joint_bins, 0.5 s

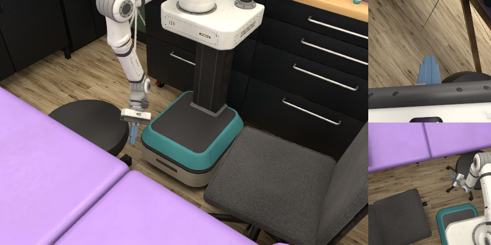R joints 7 88 110 153 64 -47, 530 32 575, 67 33 -67, 71 -55 44, 0. Torso joints 543. Camera 1186 685 1562, -61 -39 -69, -57 82 4

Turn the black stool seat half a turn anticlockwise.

168 129 114 136 118 138 0 128
